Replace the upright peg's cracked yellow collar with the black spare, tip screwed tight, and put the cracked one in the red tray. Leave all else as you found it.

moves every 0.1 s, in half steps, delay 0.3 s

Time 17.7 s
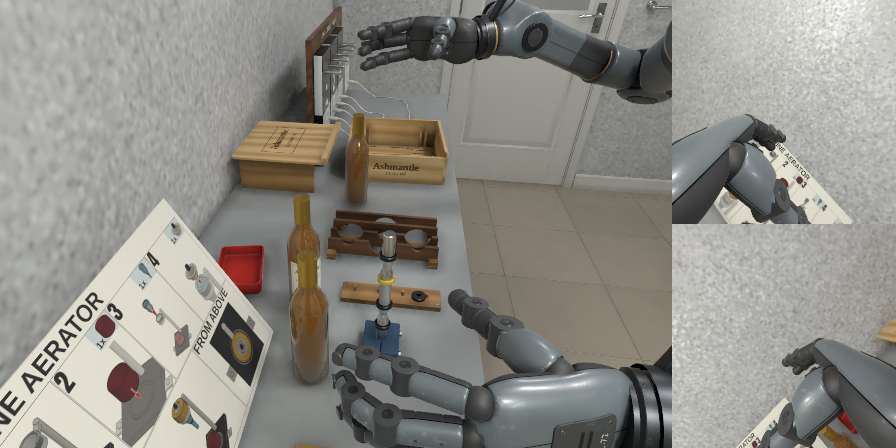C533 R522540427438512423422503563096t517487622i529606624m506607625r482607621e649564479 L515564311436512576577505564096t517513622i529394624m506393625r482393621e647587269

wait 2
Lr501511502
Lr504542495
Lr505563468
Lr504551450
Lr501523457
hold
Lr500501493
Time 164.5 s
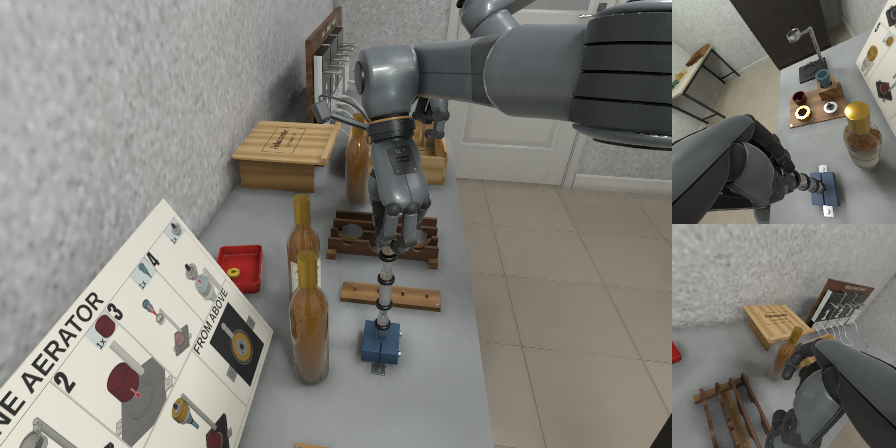C533 R540589468478597487454501589023t517519608i526574609m506544575r487540566e633501486 L518597390493599516466483592005t516462623i524446622m506435624r486457556e554524331

hold
L508500499500496500500t500486495i500501500m500510497
L513500502502492499500t500496499m500503499
L513500502502482499500t500501500i500499500m500499500
L513500502502470499500i500498500m500498500
L515500501500448500500t499501499i500497500m500498500
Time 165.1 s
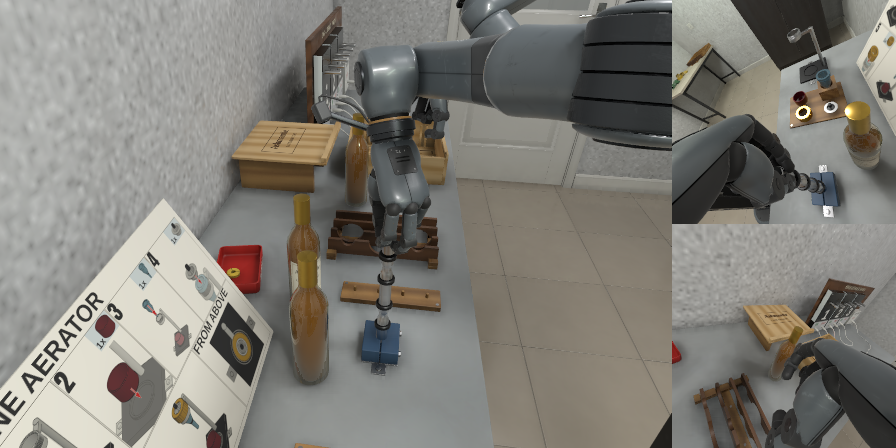C533 R540590468478597487454501589023t517519608i526574609m506544575r487540566e633501486 L518597390493599515464483592006t517463623i524446622m506435624r486457556e554524331

L515500499500426500500t499501499i500496500m500497500e499506498
R504498501 L516500503502408499500t499508499i501490501m500494500r500501502e495506493
L516500503502398499500t499513500i501484502m500492500r500502506e492508473
L511500502500394500500t499513500i502483502m500495500r500503506e490508461
L506500500500394500500t500508501i501491502m500499501r500502506e488500449
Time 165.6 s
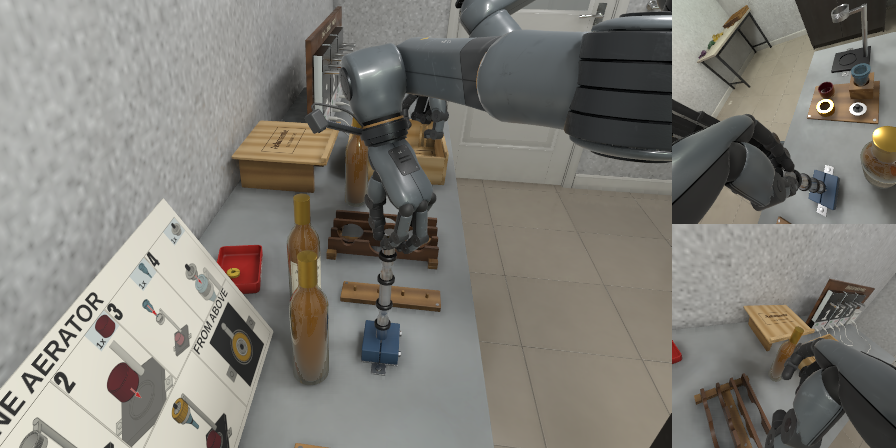C533 R540590468478597487454501589023t517519608i526574609m506544575r487540566e633501486 L519597389487598512432482571012t518467623i524445622m506432624r486457556e554525331

L503500501502394499500t500501501i500498501m500503501r500501505
L503500501502394499500e489494429
R499500498 L501500502502394499500i500502500m500502500
L501498504502394499500e495476429
L499498504503394501500t500499500
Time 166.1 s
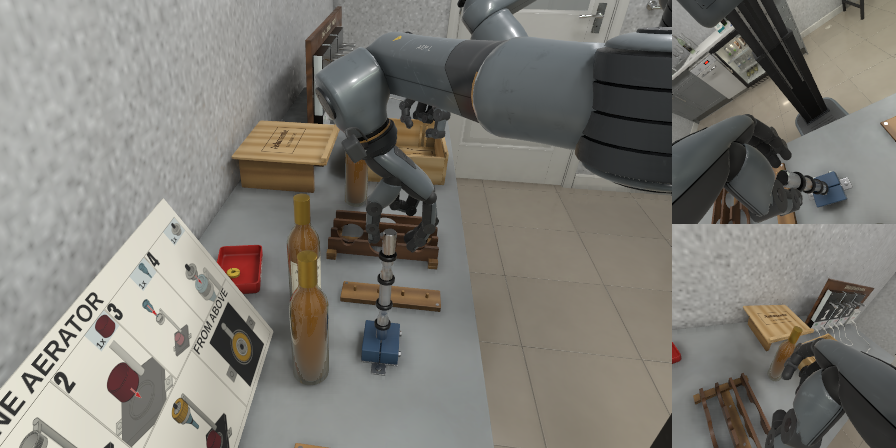C533 R540589468478597487454501589023t517519608i526574609m506544575r487540566e634501486 L521597390482598496403482482038t516481623i526427625m506426625r487460564e552526320

L497500503501396502500e505454445
L497500503500402500500
L497498503503408501500e510422488
L499498503503416501500
L498498501503424501500
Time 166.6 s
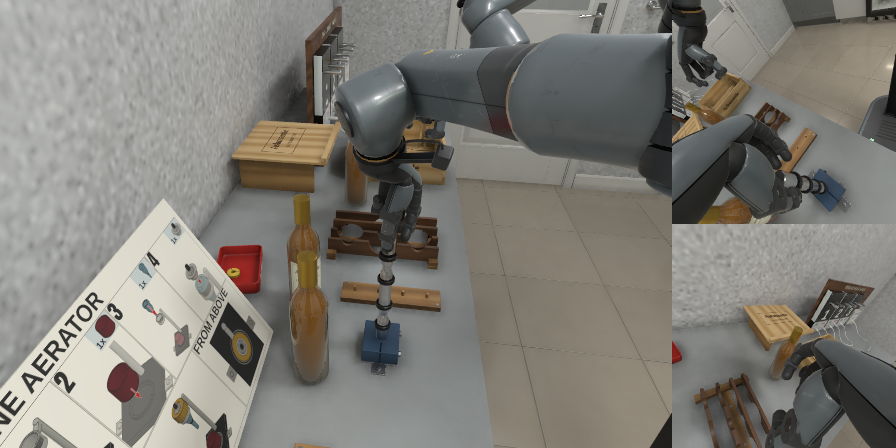C533 R540589468478597487454501589023t517519608i526574609m506544575r487540566e633501486 L522597390496598482473482406034t517478624i526428625m506428625r487460566e552516301

L498500501501428502500
L499500498500426500500e505482502
L499502498502420499500e493534475
L497500499503412501500
L495498498501404502500
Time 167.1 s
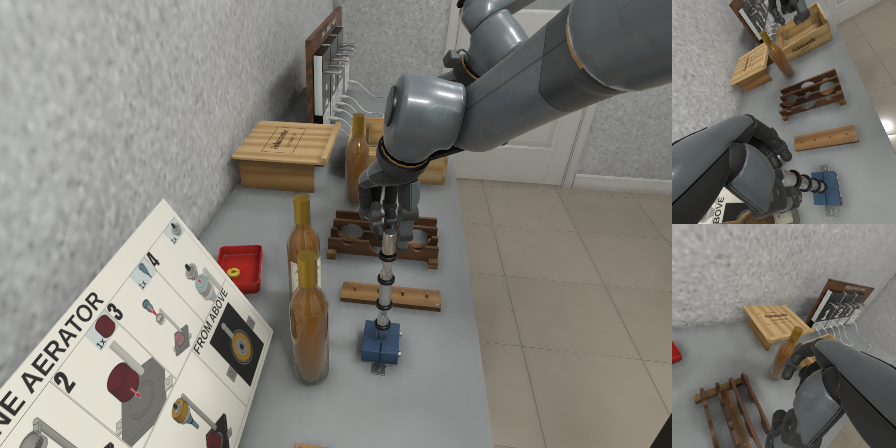C533 R540589468478597487454501589023t517519608i526574609m506544575r487540566e633501486 L521597391507598484539482410033t517478624i526429625m506428625r487460566e555500304

L498498501500398500500
L501500502502394499500
L498500501501394502500e497510555
L499500498500394500500
L501500497500394500500e501514561
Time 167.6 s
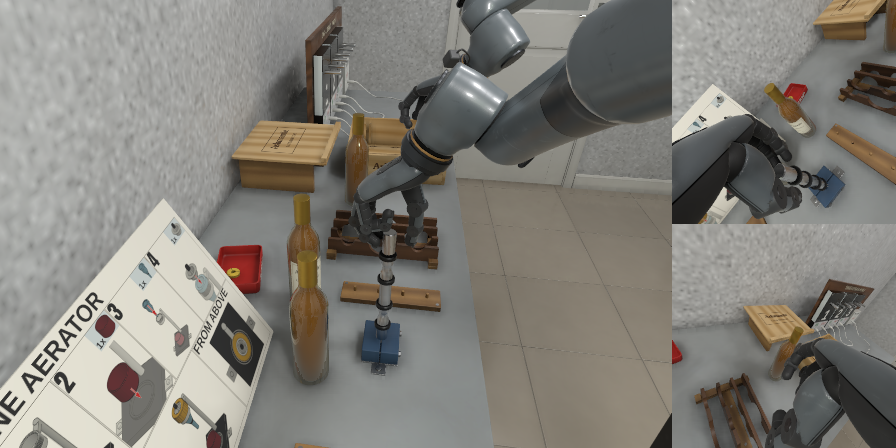C533 R540589467478597487454501589023t517519608i526574609m506544575r487540566e633501486 L521597390517598495594482471033t517478624i526429625m506428625r487460566e553506304

L501502496499394498500
L501500497499396498500
L504500499499402498500e506520551
L504500499500414500500e508508550
L504500499498434501500
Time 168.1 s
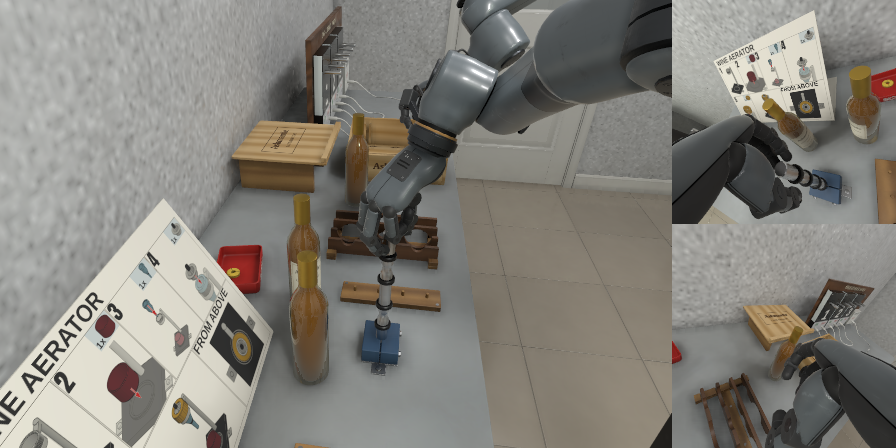C533 R540589468478597487454501589023t517519608i526574609m506544575r487540566e633501486 L521597391513598512575482564033t517478624i526429625m506428625r487460566e552511318

L504500499499456498500
L502500499500478500500
L500500500500494500500
hold
hold
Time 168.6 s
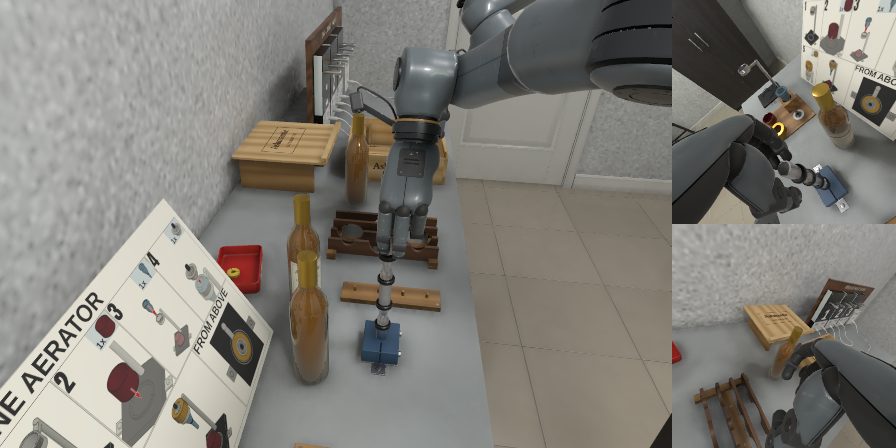C533 R540589468478597487454501589023t517519608i526574609m506544575r487540566e633501486 L521597391502598517514483597033t517478624i526429625m506428625r487460566e554515328

L500500500500502500500t500496500i500503500m500504500
L500500500500504500500t500495500i500505500m500506500
L499500498500506500500t500495500
Lt500495500i500505500m500506500
L500498500500504500500t500496500i500505500m500506500
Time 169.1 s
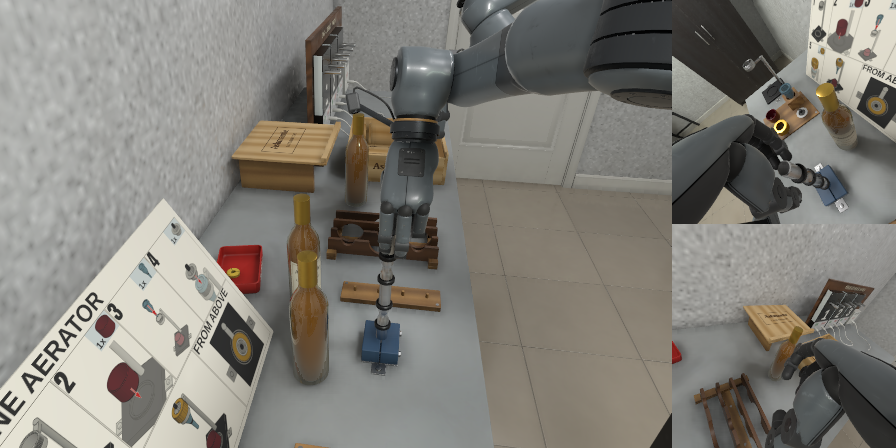C533 R540589468478597487454501589023t517519608i526574609m506544575r487540566e633501486 L521597391502598517512483598032t517477624i526429625m506429625r487460566e554515329

L500498500500506500500t500495500i500501500m500506500
L501500502500510500500t500495500m500506500
L501500502500514500500t500495500m500506500
L500500500500524500500t500495500m500506500
L500500500500538500500t500495500i500501500m500506500e498484490
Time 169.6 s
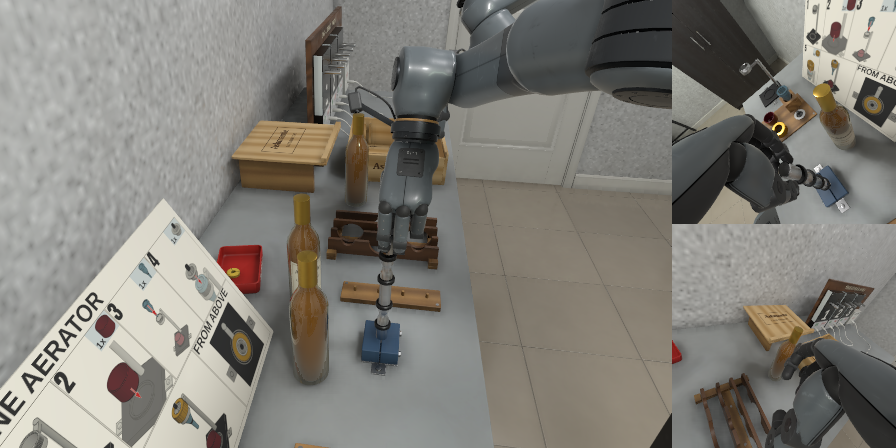C533 R540589468478597487454501589023t517519608i526574609m506544575r487540566e633501486 L521597390503599517517483597017t517470624i525434625m506439625r487460566e554515328

L498500501500560500500t500498499m500503499
L497500503500580500500t501491497i499507498m500504497r500500499
L497500503502592499500t502482493i499512496m500508495r500500497e496474455
L496498506502602499500t503477490i499516495m500510494
L496498508501608502500t503478491r500500497
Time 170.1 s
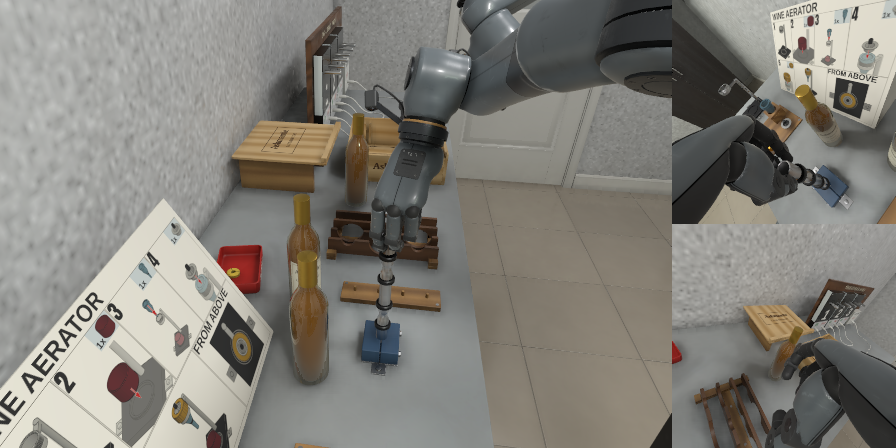C533 R540589468478597487454501589023t517519608i526574609m506544575r487540566e633501486 L521597390508599515547483586009t517465624i525432625m506446626r487460566e553512325

L497498510503608501500r500500497e500484442
R499502504 L500498513502602499500m500508496r500500497e502486448
R500502506 L501498515502598499500m500507496r500500497e502492454
L504498516502592499500e503494463
R502502506 L506498515502586499500r500499498e504494475
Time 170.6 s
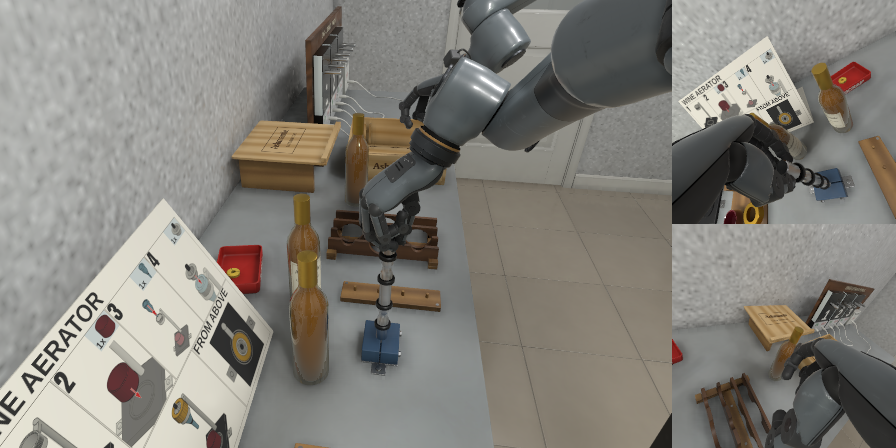C533 R540589467478597487454501589023t517519608i526574609m506544575r487540566e633501486 L521597389517599502598483511005t516462623i525433625m506448623r487460562e553506310

L508498516501582497500
L510498516499580498500
L511498517501578497500t505478491m500506497r500499498
L513498517501576497500
L516498513501576497500
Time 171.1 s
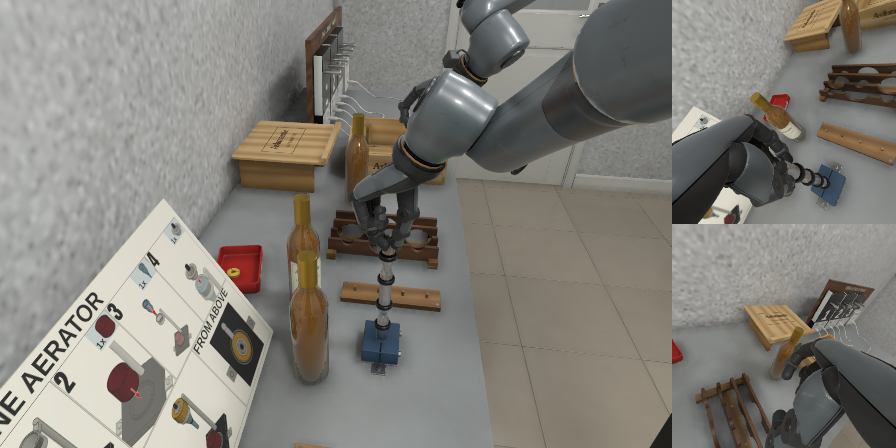C533 R540589467478597487454501589023t517519608i526574609m506544575r487540566e633501486 L520597389513598488573483434004t515462623i525434625m506449623r487459558e554504301

L517498513499576498500
L517498513499580498500
R504498501 L519500510501582496500
R504498501 L520500508501586496500e490554531
L522500507499594496500t506477490r500499500
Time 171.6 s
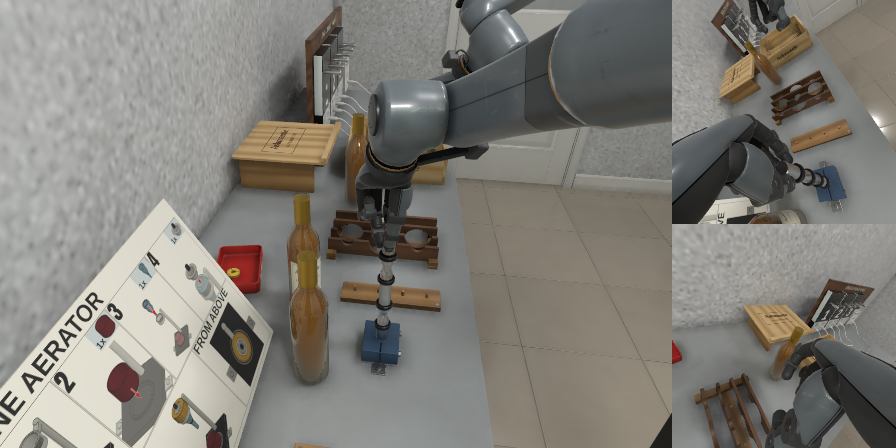C533 R540590468478597487454501589023t517519608i526574609m506544575r487540566e634501486 L519597389501598482511482402005t515463623i525434625m506449623r487458557e553509299

L523500504497600497500
L522500503499606496500m500504498e501532566
L521498499499608496500e504520575
R506496498 L520498497497608497500e509516576
L519498495497610497500e512508572
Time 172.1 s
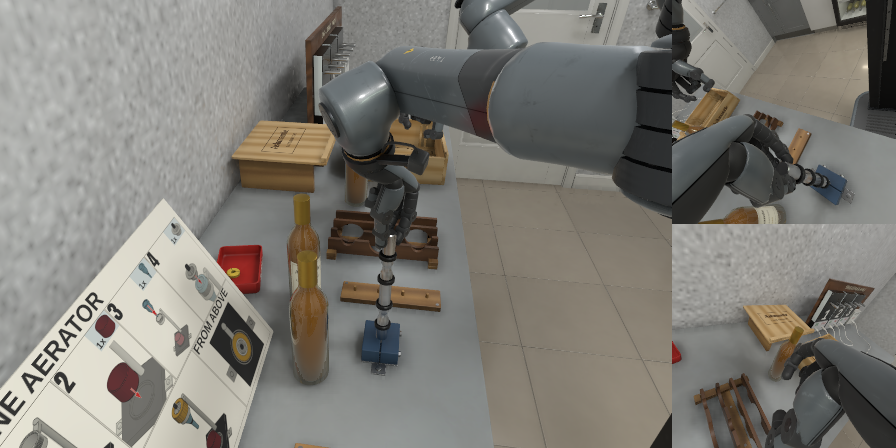C533 R540590468478597487454501589023t517519608i526574609m506544575r487540566e633501486 L519597390487598487433482428005t516464623i525435624m506450623r486457556e551523308

L516498492497610499500e511500560
L514498491497608499500e510500545
L512498491497606499500t506475490i499512496m500502499e508496529
L510498492497600499500e504492518
L507498491497590499500e500490506
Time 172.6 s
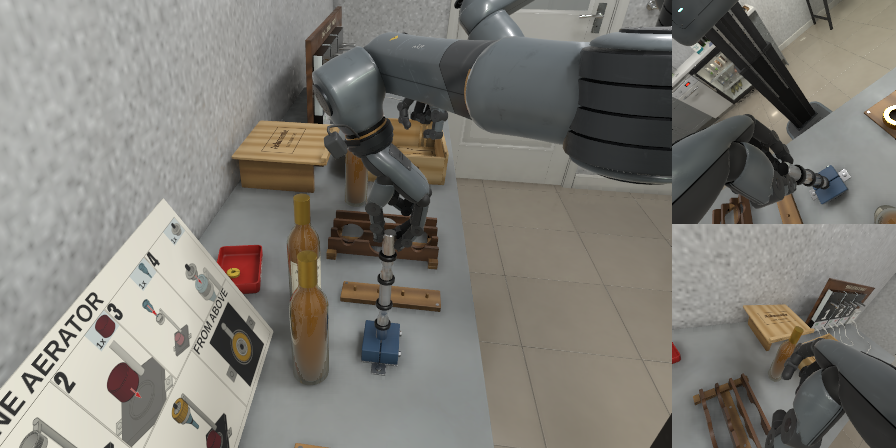C533 R540590468478597487454501589023t517519608i526574609m506544575r487540566e633501486 L519598391482598504404482520005t516465623i525436624m506451623r486457557e553526327

R503498497 L506498493497570499500t505474489m500501499e499490498
L504498494497550499500e499488498
L504498494498526501500
L504498494498508501500
hold
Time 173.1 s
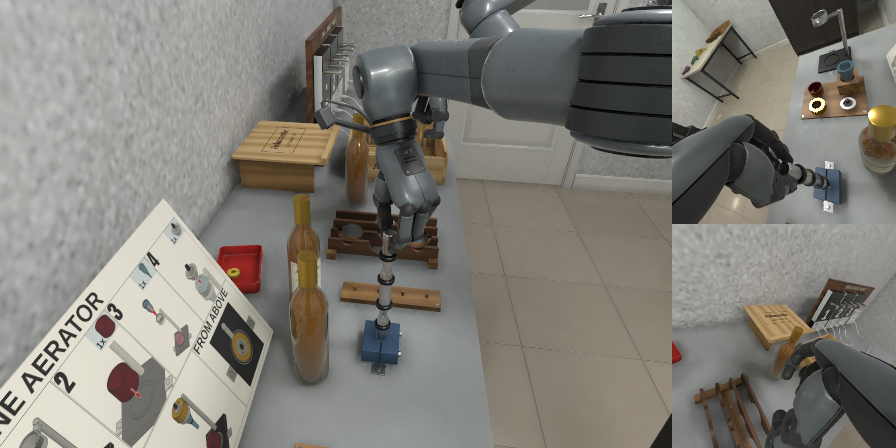C533 R540590468478597487454501589023t517519608i526574609m506544575r487540566e633501486 L520598391491598516454482587005t517464623i525435624m506451623r486457557e554524331

hold
L501498497500500500500
hold
Lt505477490i499515495
hold
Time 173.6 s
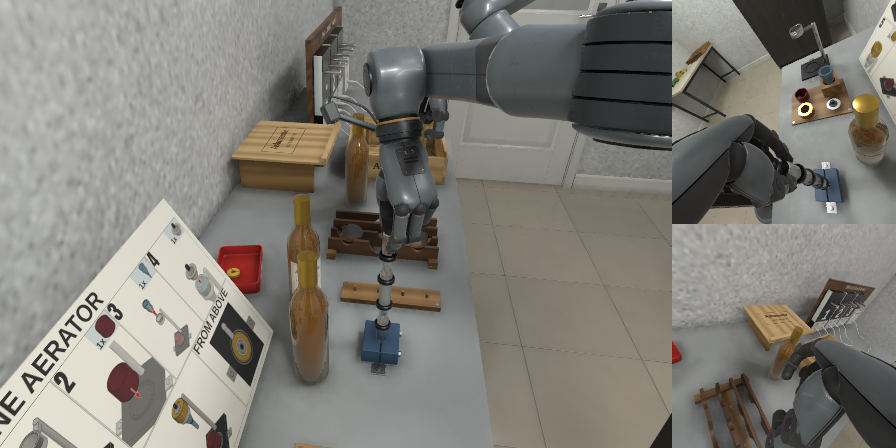C533 R540590468478597487454501589023t517519608i526574609m506544575r487540566e633501486 L521598391493598516465483592005t517463623i525435624m506450623r486457557e554523331

L501500497500500500500
hold
hold
Lt504477490i499516495m500501500
L500500500500500500500
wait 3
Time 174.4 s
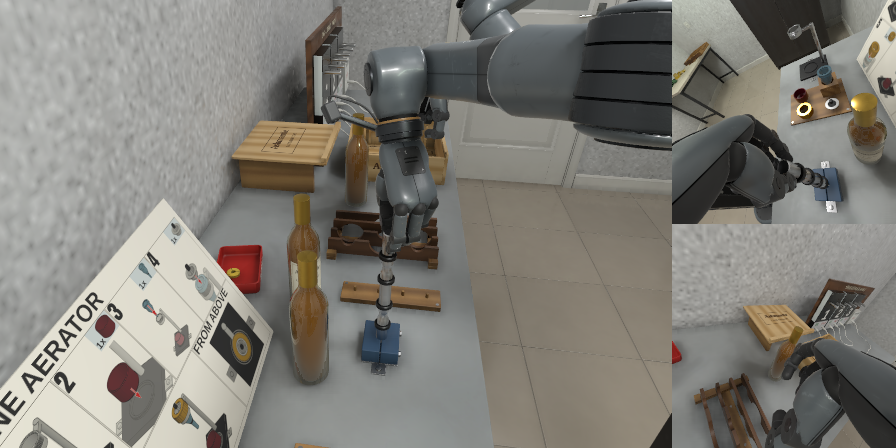C533 R540589468478597487454501589023t517519608i526574609m506544575r487540566e633501486 L520598392493598516466482593004t517462623i525434625m506450623r486457557e554523331

L502498495500496500500t504481492i499514496
L505498492499490498500t501492498i499506499m500501500
L504498492499480498500t500500499i500499500m500499500
L504498494500468500500t500500499i500498500m500498500
L503498497501446502500t501500499i500497500m500497500
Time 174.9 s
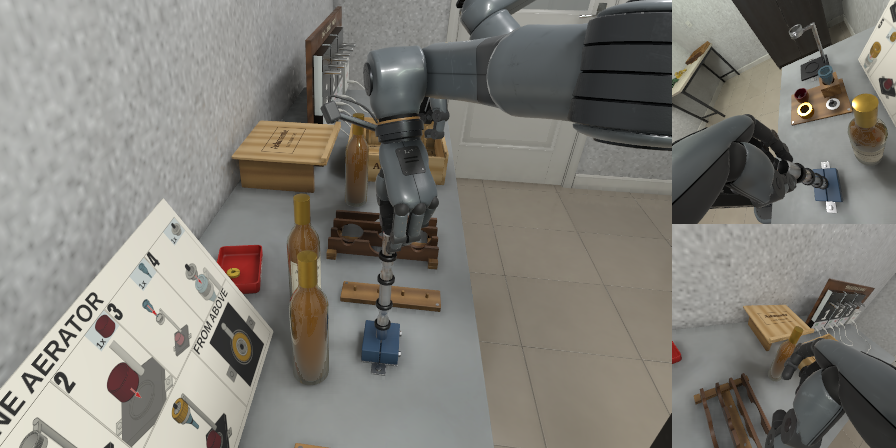C533 R540590468478597487454501589023t517519608i526574609m506544575r487540566e633501486 L520598391493598516465483592004t517463623i525434625m506450623r486457557e554524331

L502498499502426499500t501500499i500497500m500496500e501506504
L498500501502408499500t501502500i500495500m500494501
L496500501500398500500t501509500i501491500m500484501r500501505
L497500499500394500500t501512500i501492500m500484501r500503506e490506467
L497498499500392500500i500496500m500488500r500502507
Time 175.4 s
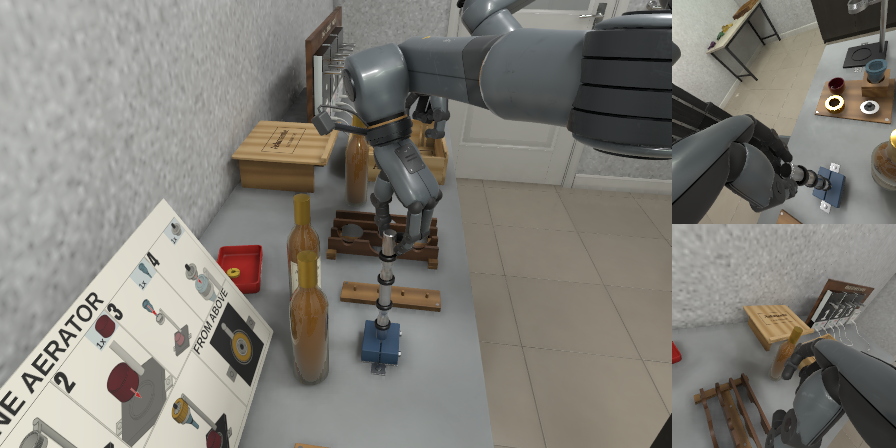C533 R540589468478597487454501589023t517519608i526574609m506544575r487540566e633501486 L521597391486598511426482565013t516468623i526431625m506446623r486457557e555525332

L500498500502392499500t500504500i500501500m500494500r500501505e485494437
L500500500502394499500i500503500r500500504
L497498499502394499500t500499501i500504500
Re500502500 L498498501503394501500i500504500e495478423
L498500501501394502500
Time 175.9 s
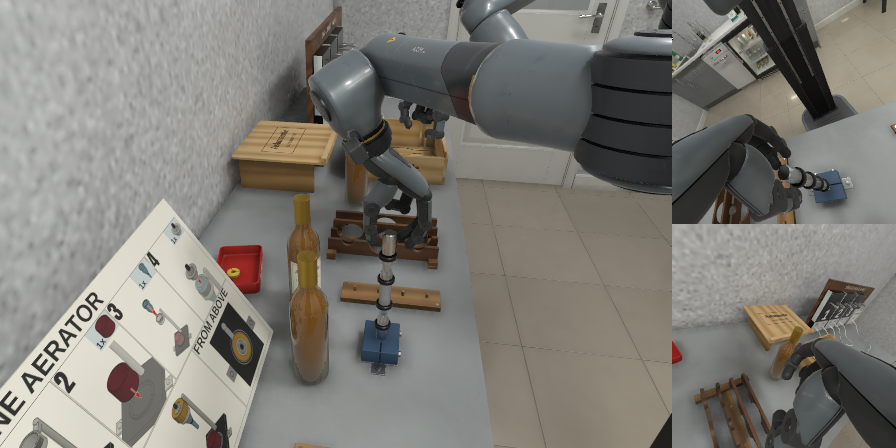C533 R540589468478597487454501589023t517519608i526574609m506544575r487540566e633501486 L520597391483598494406482471037t517479623i526424625m506429624r487460565e552526322

L500500500502396499500e504452441
L500498500503402501500
L500498500503408501500e509424484
L501498502503416501500
L498498501502424499500e516422520
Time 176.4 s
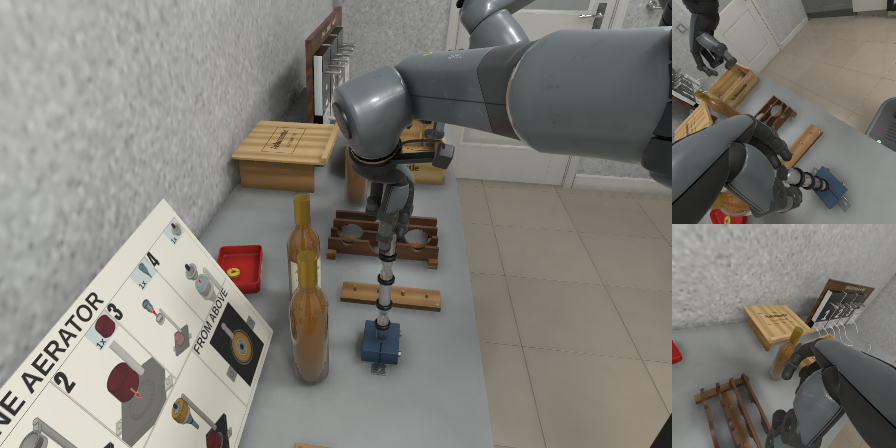C533 R540589468478597487454501589023t517519608i526574609m506544575r487540566e633501486 L520597390496598482473482405034t517478624i526428625m506428624r487460566e551519303

L500500500502430499500
L500500500500428500500e509468514
L500500500500426500500e496520482
L497500497501422502500e488546474
L495500498501412502500
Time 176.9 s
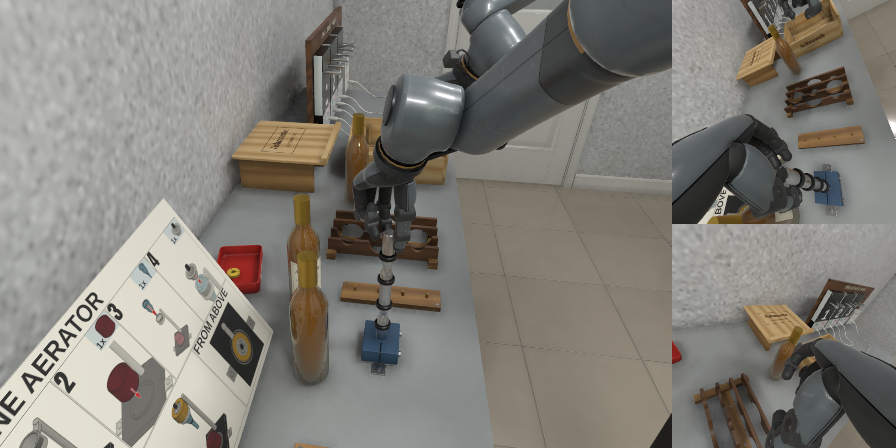C533 R540589468478597487454501589023t517519608i526574609m506544575r487540566e633501486 L520597391508598484545482412034t517478624i526428625m506428624r487460566e555498305

L497498499503402501500
L500498500502396499500e495508540
L501500502500394500500
L500500500500394500500
L499500498500394500500e500514559
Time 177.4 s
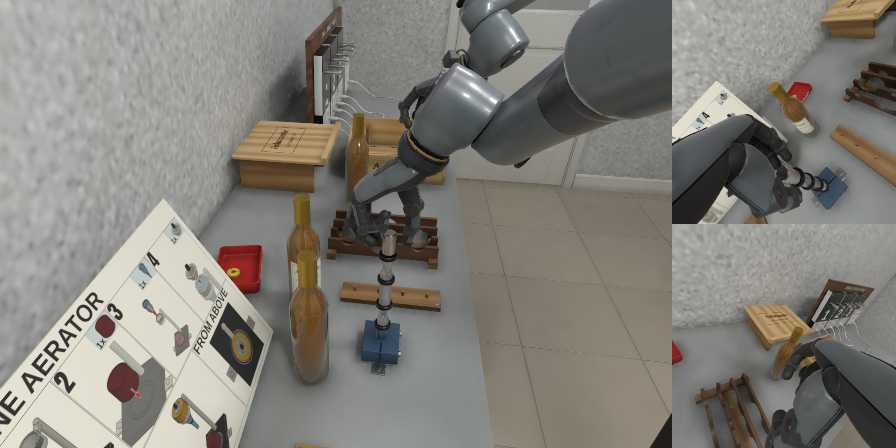C533 R540589467478597487454501589023t517519608i526574609m506544575r487540566e633501486 L520597390517598496595483474034t517478624i526428625m506428624r487460566e553505304

L501500496500394500500
L503500497500394500500e504520558
L504502499499400498500
L504502501499410498500
L504500499499428498500e506516534
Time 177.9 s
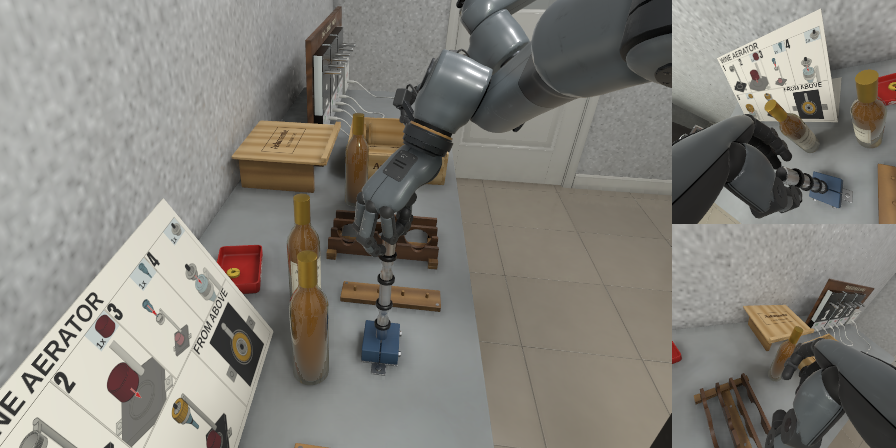C533 R540589468478597487454501589023t517519608i526574609m506544575r487540566e633501486 L519597390512598513572483567034t517478624i526428625m506428624r487460566e553509318

L502500499500448500500e508498529
L500500500500472500500
hold
hold
Lt500498500i500502500m500501501
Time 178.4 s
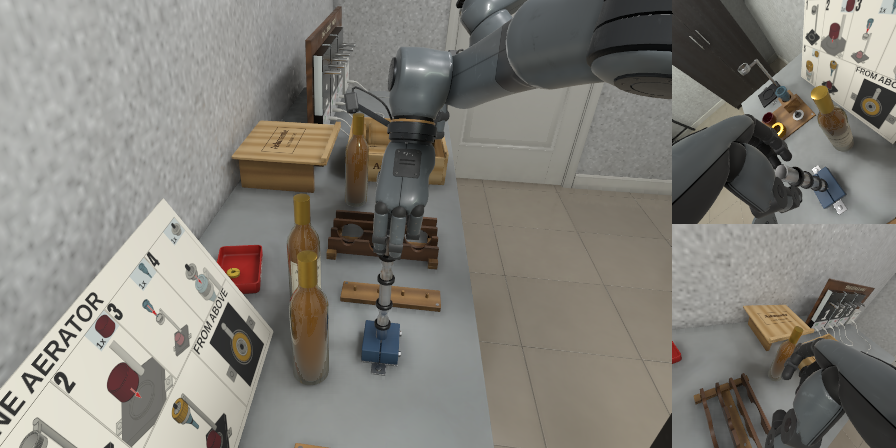C533 R540590468478597487454501589023t517519608i526574609m506544575r487540566e633501486 L520597391502598518513482598034t517478624i526428625m506428624r487460566e554513329

L499500498500504500500t500494500i500505500m500504501
L499500498500506500500i500505500m500505500
L500498500500506500500t500494500i499505500m500506500
L500498500500504500500t500495500i499505500m500506500
L500500500500504500500t500495500i499505500m500506500
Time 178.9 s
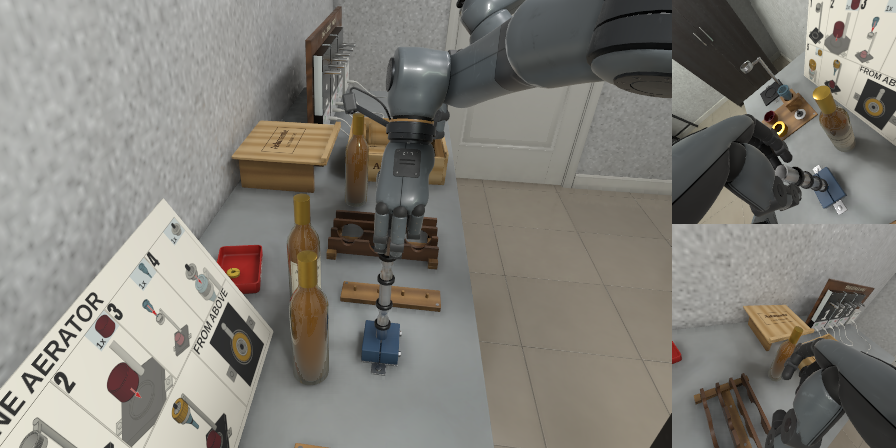C533 R540589468478597487454501589023t517519608i526574609m506544575r487540566e633501486 L520597390502598517514483598028t517475624i526431625m506430625r487460566e554513330

L500500500500508500500t500495500i499506500m500506500
L500500500500514500500t500495500i499506500m500503500
L500500500500526500500t500496499i500503499m500503499
L501500502500540500500t501486495i500506497m500507496r500500498
L499500503500560500500t502478492i499510496m500510495r500500497
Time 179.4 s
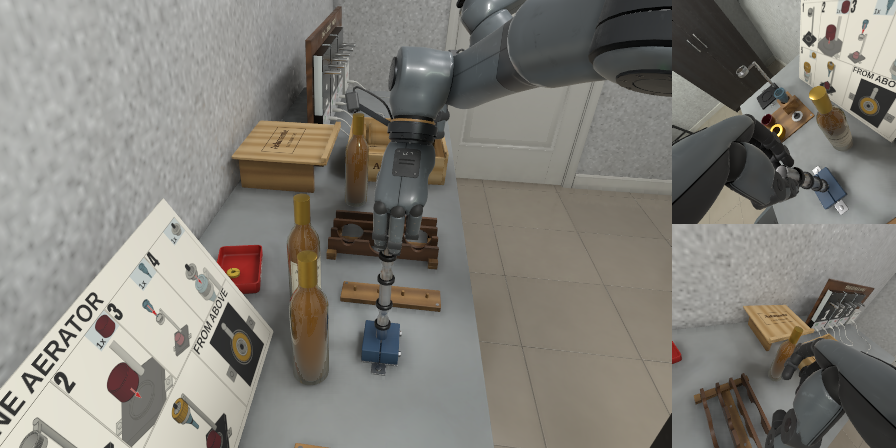C533 R540589468478597487454501589023t517519608i526574609m506544575r487540566e633501486 L519597390503598517520483596014t517468624i525438625m506438626r487460566e554513329

L499500503500578500500t501483494i499509497m500508496e497476467
L498500501500592500500m500509496r500500497
L499500503500602500500t502481493i499510497m500510496r500500497e497474446
R500500500 L497500503500606500500t502479492i499511496m500511495
L499500503500606500500t502477491i499512496m500512495r500500497e500484441
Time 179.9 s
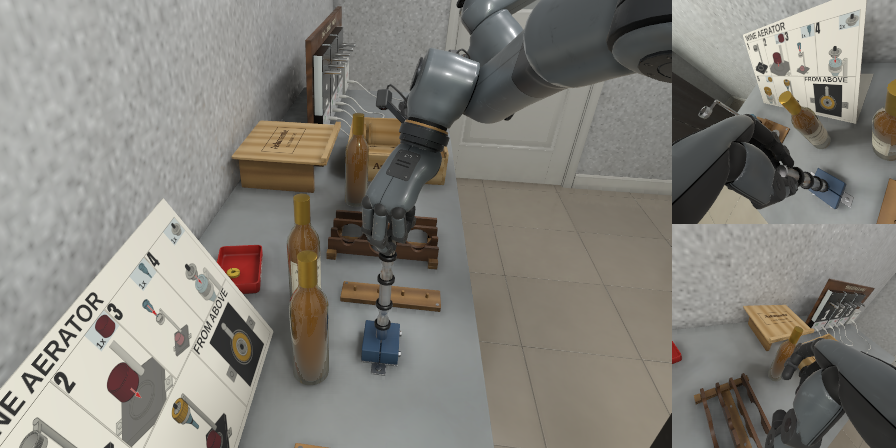C533 R540589468478597487454501589023t517519608i526574609m506544575r487540566e633501486 L520597390513599511574483565011t517466624i525439625m506439625r487460563e553508321

L499500503502602499500
L499500503501598497500i499511496r500499497e502492448
L499500503499590498500
L499500503500582500500e504492475
L499500503500578500500r500499499
